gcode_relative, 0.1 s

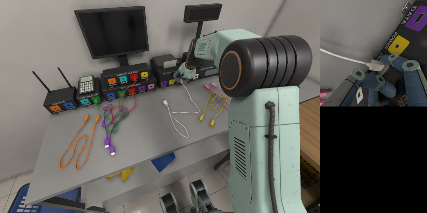R 635 -165 39, 40 -1 -92, 92 0 40, 36, tips 0 28 102, 21 12 147, -22 12 147. Base. Head -21 47. Camera 90 182 490, 64 -24 -73, -35 -94 0

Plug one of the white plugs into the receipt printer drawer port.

G91 G1 X-1.6 Y0.1 Z2.5 A0.0 B0.0 C0.0 S34.5
M100 (index) 0.9 -0.1 0.2
